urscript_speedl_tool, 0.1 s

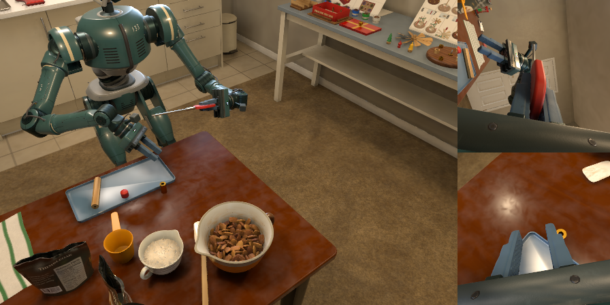R -262 792 931, 73 66 -18, -15 -11 -98, 32. L -104 719 1118, -68 -28 -67, -5 -90 43, 10. Base. Camera 922, -1 65 76, 100 1 0

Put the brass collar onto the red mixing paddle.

speedl(in_tool([-0.131, 0.096, 0.115, -0.10, 0.21, 0.50]), a=5) # right
rq_move(181) # right
speedl(in_tool([0.000, 0.000, 0.000, 0.00, 0.00, 0.00]), a=5) # left
rq_move(255) # left
set_base([0.000, 0.000, 0.00])
